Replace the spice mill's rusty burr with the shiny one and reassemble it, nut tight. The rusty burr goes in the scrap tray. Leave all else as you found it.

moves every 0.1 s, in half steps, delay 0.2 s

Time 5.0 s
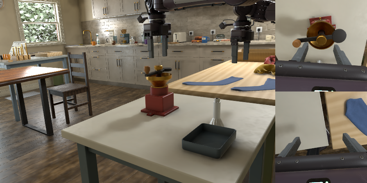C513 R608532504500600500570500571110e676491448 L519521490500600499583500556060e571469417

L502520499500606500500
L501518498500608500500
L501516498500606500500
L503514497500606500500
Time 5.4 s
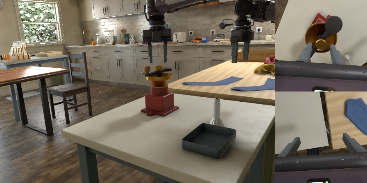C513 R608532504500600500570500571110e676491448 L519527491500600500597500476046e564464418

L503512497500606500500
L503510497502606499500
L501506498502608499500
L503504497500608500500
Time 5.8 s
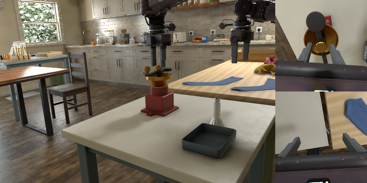C513 R608532504500600500570500571110e677491448 L519531491500600500548500412046e558456420

L503502497500606500500
L503500497500600500500
L503498497500562500500
L503498497500520500500
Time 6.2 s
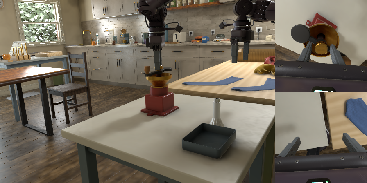C513 R608532503500600500570500571110e677491448 L519533491500600500468500405046e555450422

hold
hold
L505496497
hold
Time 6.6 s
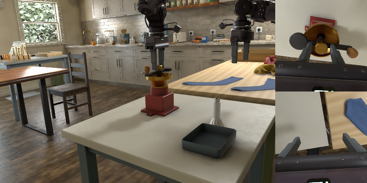C513 R608532503500600500570500571110e677491448 L519533491500600500444500417046e555448423

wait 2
L505498495502500501475
hold
L505498495500500500500
L503496497
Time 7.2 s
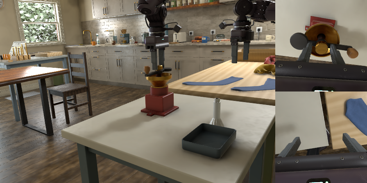C513 R608532504500600500570500571110e677491448 L519533491500600500444500417046e555449423

hold
hold
hold
hold
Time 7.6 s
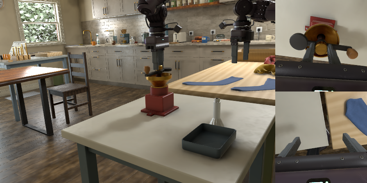C513 R608532503500600500570500571110e677491448 L519533491500600500444500417031e555449423

L503496497500492500500
L503496497500478500500
L505496497500450500500e503512497
L505496497500416500500
L505496497500396500500
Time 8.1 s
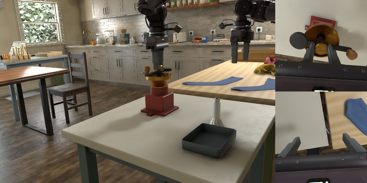C513 R608532504500600500570500571110e677491448 L519533491500600500450500413031e555449423

L505496497500388500500
L505496497500388500500
L505496497500390500500
L505494497500390500500e523530492
